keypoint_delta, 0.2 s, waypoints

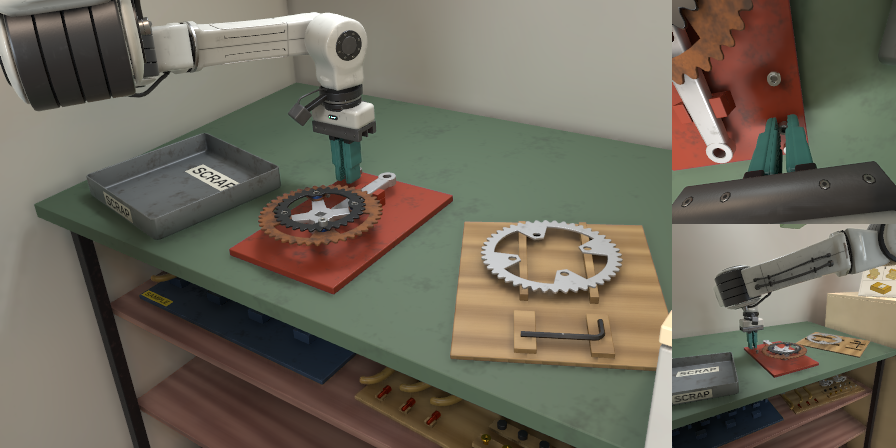R -26 543 1156, 0 100 0, -78 0 62, 11. Base. Camera 575, -4 48 87, 100 9 0

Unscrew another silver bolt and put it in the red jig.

R500501500512500492488500510 B500500500
